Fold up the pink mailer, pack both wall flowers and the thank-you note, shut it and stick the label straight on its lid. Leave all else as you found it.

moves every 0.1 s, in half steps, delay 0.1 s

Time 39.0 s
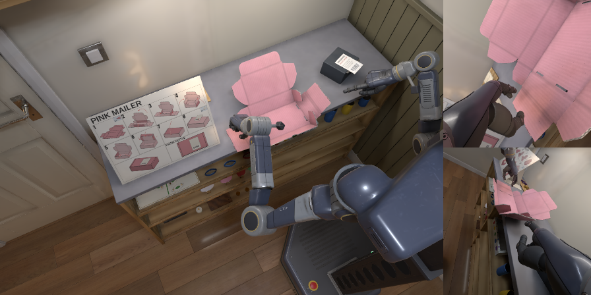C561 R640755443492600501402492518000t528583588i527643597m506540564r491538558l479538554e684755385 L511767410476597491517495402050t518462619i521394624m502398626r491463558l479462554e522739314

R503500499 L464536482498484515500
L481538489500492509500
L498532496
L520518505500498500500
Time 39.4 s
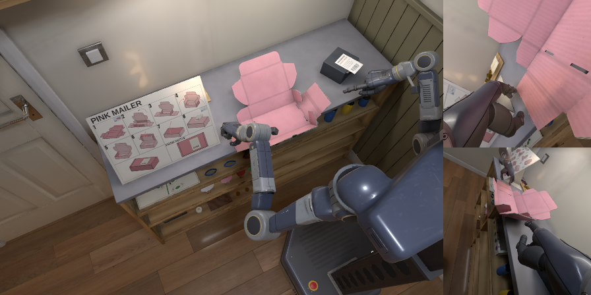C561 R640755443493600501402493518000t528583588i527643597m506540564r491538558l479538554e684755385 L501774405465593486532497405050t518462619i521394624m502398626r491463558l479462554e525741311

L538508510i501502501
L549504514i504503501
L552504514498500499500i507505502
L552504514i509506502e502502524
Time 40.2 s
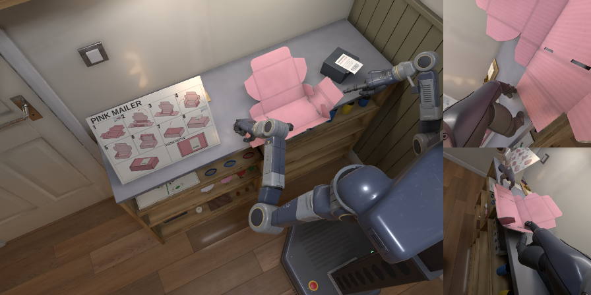C561 R640755443493600501402493518000t528583588i527643597m506540564r491538558l479538554e684755385 L515775410464592486535500406050t518462619i522394624m502398626r491463558l479462554e529744318

L520504502i503505502
L520478502i501502500
L528450507496504495500i500499500
L532452513499512490500i497493498
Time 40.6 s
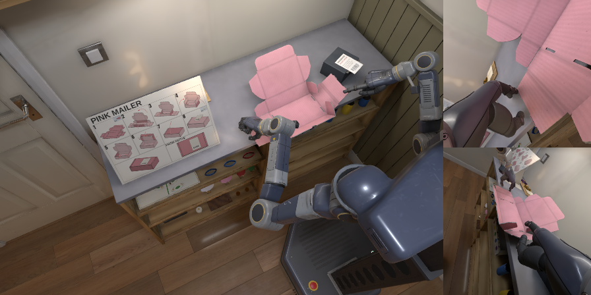C561 R640755443493600501402493518000t528583588i527643597m506540564r491538558l479538554e684755385 L521774412465592485536499407047t518462619i525401626m502398626r491463558l479462554e529744321

L532474516500520484500
L532488516500524479500i498495498e486486508
L531490518500526479500
L531490518499524478500
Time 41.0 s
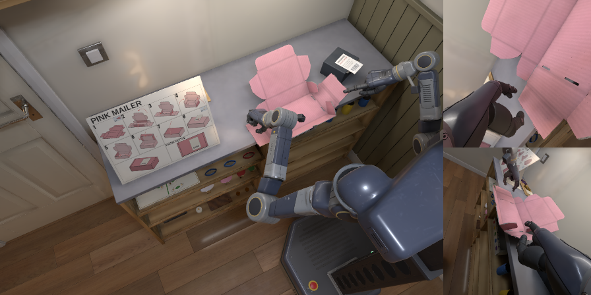C561 R640755443493600501402493518000t528583588i527643597m506540564r491538558l479538554e684755385 L528767416471595488526496403050t518462619i522395624m502398626r491463558l479462554e527741325

L533490519499524478500
L533490519499524478500i500501500
L533490519498524480500
L533490519496524479500i500501501
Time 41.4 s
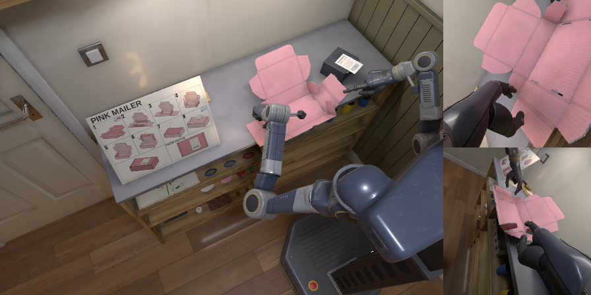C561 R640755443493600501402493518000t528583588i527643597m506540564r491538558l479538554e684755385 L536765421487599491504492400050t518462619i521394624m502398626r491463558l479462554e525739328

L531490518495522481500i500502501
L519492511497514489500
Li500499500
hold
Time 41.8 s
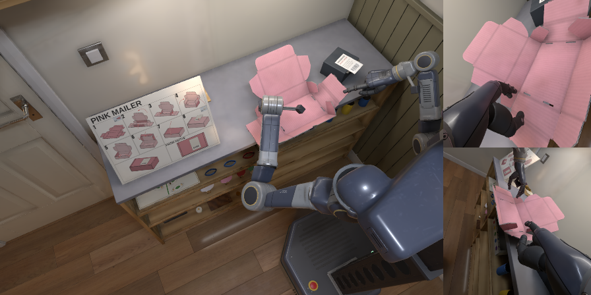C561 R640755443493600501402493518000t528583588i527643597m506540564r491538558l479538554e684755385 L543764425498599489487489401049t518462619i521396625m502398626r491463558l479462554e524736333

hold
L501500498
Lt498518505i501491496m502506499
Lt498532505i502492496m502517500
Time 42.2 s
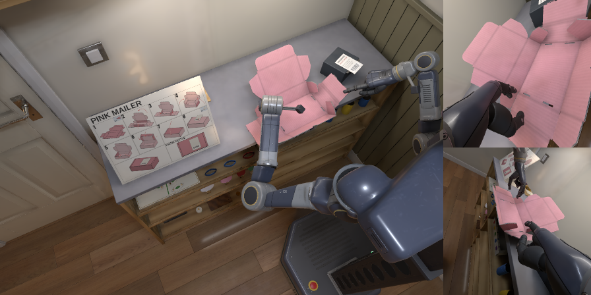C561 R640755443493600501402493518000t528583588i527643597m506540564r491538558l479538554e684755385 L543764425498599489487489401051t518462619i521394624m502398626r491463558l479462554e524736333

Lt500529506i503493497m501516501
Lt502529501i502492495m500515499
Lt502528497i502490494m500516497
Lt501528494i501491495m501516497
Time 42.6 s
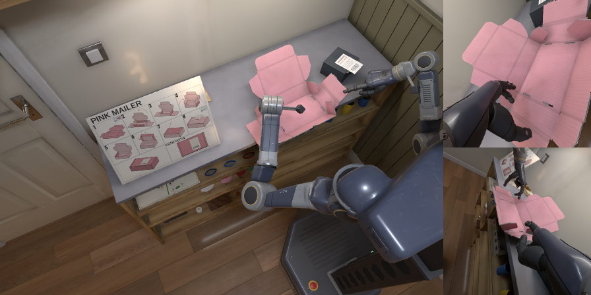C561 R640755443493600501402493518000t528583588i527643597m506540564r491538558l479538554e684755385 L543764425498599489487489401083t517498625i524383619m503417625r491463558l479462554e524736333

Lt500523492i501488492m501516495
Lt499518492i501490493m501515495
Lt499512493i501494495m501514493
Li501494495m501514492
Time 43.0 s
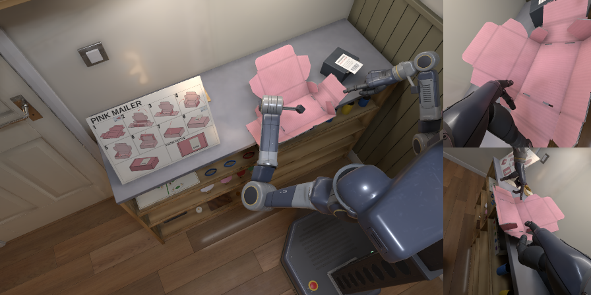C561 R640755443493600501402493518000t528583588i527643597m506540564r491538558l479538554e684755385 L543764425498599489487489401096t517527617i525371612m504437620r491463558l479462554e524736333

Lt500503498i501494495m500513492
Lm500512491
Li500494494m500511490
Rt500500499 Li500495495m500510490
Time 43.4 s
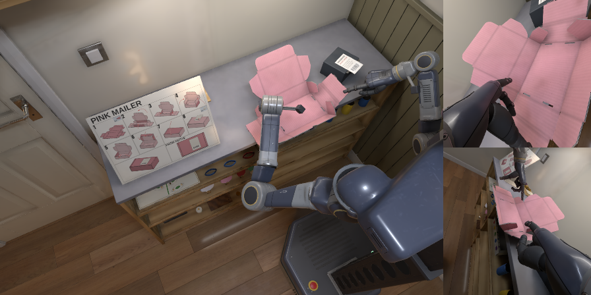C561 R640755443493600501402493518000t528583588i527643597m506540564r491538558l479538554e684755385 L543764425498599489487489401096t517531614i526365607m505454609r491463558l479462554e524736333

Rt499495508i499496505m500499504 Li500495494m500509489
Rt496471530i499487514m500499522r499500502l500500501 Lm500508489
Rt491438539i497472523m500526553r500501504 Li501495494m501508488
Rt490422529i498470521m500559556r500502506l500500502 Li501495494m501507488
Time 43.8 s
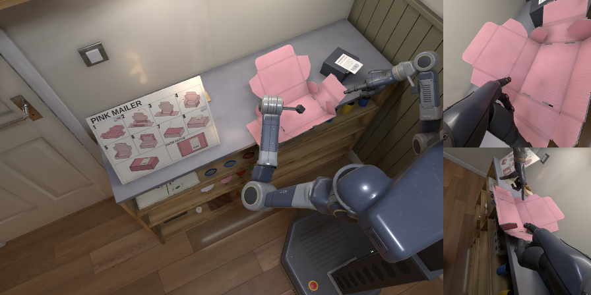C561 R640755443493600501402493518000t527577597i526639602m506538570r490538559l479538554e684755385 L543764425498599489487489401096t517531614i526363604m505464597r491463558l479462554e524736333

Rt491433510i498479513m501559538l500501504 Li501495494m500506488
Rt494457497i499487506m501541510r500501503 Li501495494m500503490
Rm501520500r500500502 Li500495494m500501493
Rt499491497r500500502l500501501 Li500495494m500499495
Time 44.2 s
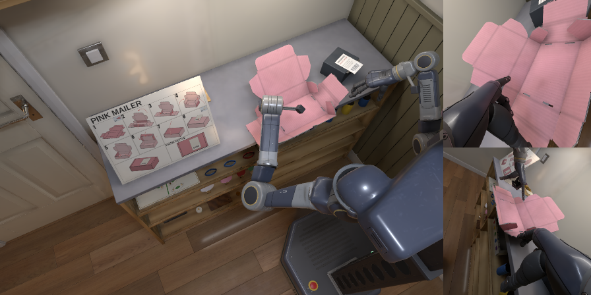C561 R640755443493600501402493518094t516493625i524607624m506598626r490540565l478539559e684755385 L543764425498599489487489401096t517531614i527360602m505472581r491463558l479462554e524736333

Li500495494m500498495
R497496498500502500500t500506501i500496501m500496500 L499498495i501495494m500498496
R469480501499506497500t500515501i500488501m500489500 L487496467500504500500m500498496
R435460504499510495500t500517501i500489500m500489500 L471496433498508499500m500497496
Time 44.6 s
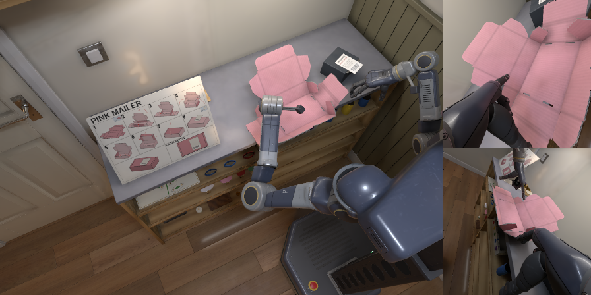C561 R639754443493600501402493520096t515491624i523601626m506603626r490540566l478539559e684755385 L542763424498599489487489401096t517531614i527356596m505469575r491463558l479462554e524736333

R415460504499512495500t500513500m500489500 L464496415497510498500i500500499m500497496e496512431
R407474502500516496500t500505500i500493499m500489500 L462496414497510498500m500497496e499510430
R407494498500518496500t500507500i500498500m500497500r500500499 L465496413497512501500i500502502m500497496e504510433
R409512494501518498500t500518499i500491500m500492499r500501498l501500499 L469498413495514501500m500497496
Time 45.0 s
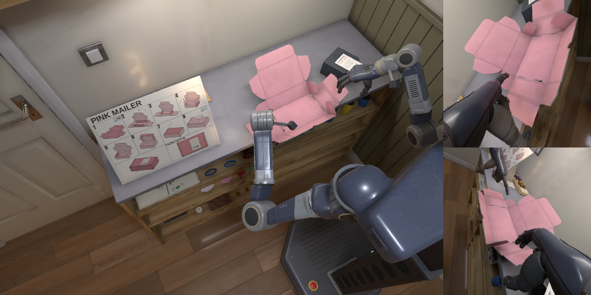C561 R620747444498600501404497530067t515507624i523590625m506588626r490540566l478539559e680751394 L534763406498599488480488403096t517531614i527355595m505466570r491463558l479462554e524739319

R409520494500518500500t500503500i500499500m500499500r499500500l501500500 L481498416493516500500m500497497
R409522494501518498500t500496500i500497500m500498500r500500501 L495502416492518502500m500497497
R410524492501518498500 L503504419489520503500m500497497
R410528492500518500500 L510508423489520503500
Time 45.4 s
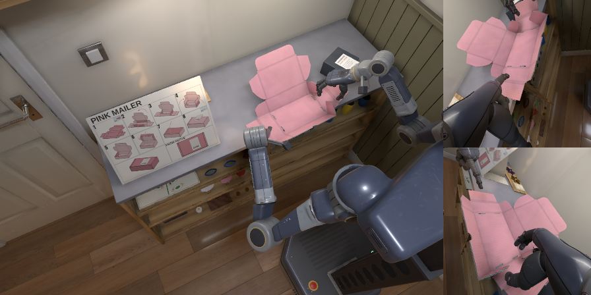C561 R600752443500600500409500542060t515511624i523586625m506586625r490540566l479539559e672750397 L531763388494599484468483407096t517531614i527356596m505462565r491463558l479462554e527742305

R417540492500516500500 L517524438488524505500e515504465
R427554491500514500500 L521538455488526505500e511502476
R442566492500510500500 L516528477492518502500
R460572493502508501500 L510510494
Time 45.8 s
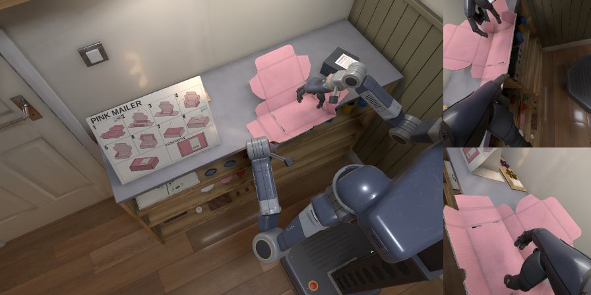C561 R582762441500600499415501552062t515509624i523585625m506586625r490540566l479539559e664749398 L533769375488597478453475415096t517531614i527356597m505460564r491463558l479462554e531744297

R481566496 L520510514
R497552498 L533518531
R504540500 L522510542
R504530500 L501494547
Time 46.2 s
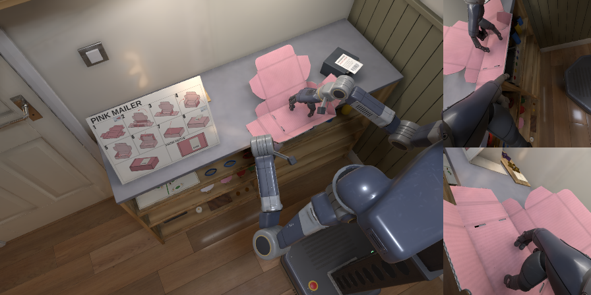C561 R577773441500600500416500554062t515509624i523585625m506586625r490540566l479539559e663751393 L537771379488597478452475416096t517531614i527356597m505460564r491463558l479462554e531745299

R505524499 L495480545
L499470546i499500500
L514470545i498499499
Ri501501500 L526474543i497498497
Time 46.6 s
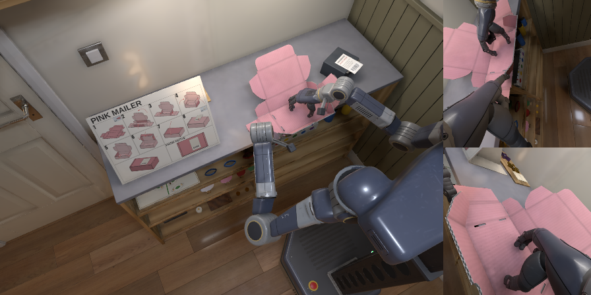C561 R577775441499600501416499554062t515508624i523585625m506585625r490540566l479539559e663752393 L537768388488597478452474416096t517531614i527358598m505460564r491463558l479462554e525741309

Ri501502500 L539482536i498496496
L546492529i500495494
L551504520i503495494
Rt499501501i501503500m499502501 L552514509i506497495e508506514
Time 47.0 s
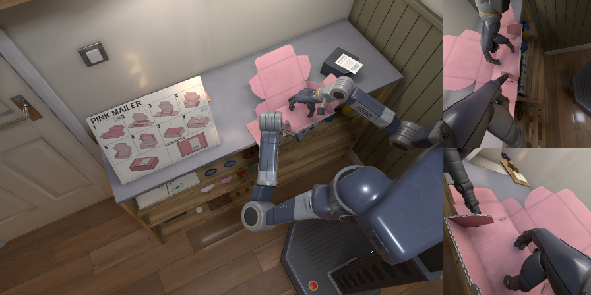C561 R577775441499600501416499554062t515507624i524584625m507584625r490540566l479539559e663752393 L546764397488597478452474416096t517531614i524354595m505460564r491463558l479462554e523739319

Rt499502501m499503501 L549522498i508496494
L543528490i508496494
Ri499500500 L528520491i506496494
Ri499499500 L506504497i501497494
